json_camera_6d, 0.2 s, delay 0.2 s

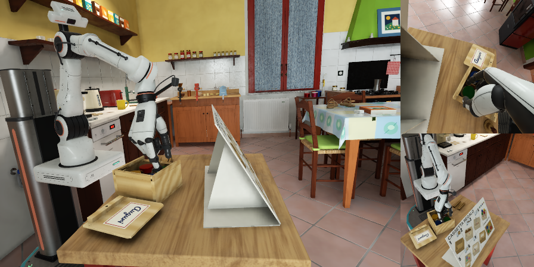R -113 72 801, 41 73 55, -34 68 -64, 10, tips 25 72 170, 33 145 177, 9 62 105, -14 57 94, -30 56 84. Base. Camera 1122, -6 -97 -23
{"arm": {"position": [-0.113, 0.072, 0.801], "rotation": [0.845, -0.073, -0.529, -0.344, 0.683, -0.644], "gripper": 0.010, "thumb": [0.025, 0.072, 0.170], "index": [0.033, 0.145, 0.177], "middle": [0.009, 0.062, 0.105], "ring": [-0.014, 0.057, 0.094], "little": [-0.030, 0.056, 0.084]}, "base": [0.000, 0.000, 0.000]}

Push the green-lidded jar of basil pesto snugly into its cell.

{"arm": {"position": [-0.111, 0.074, 0.794], "rotation": [0.845, -0.069, -0.531, -0.346, 0.687, -0.640], "gripper": 0.008, "thumb": [0.025, 0.073, 0.170], "index": [0.032, 0.142, 0.178], "middle": [0.008, 0.062, 0.106], "ring": [-0.014, 0.057, 0.093], "little": [-0.030, 0.056, 0.084]}, "base": [0.000, 0.000, 0.000]}
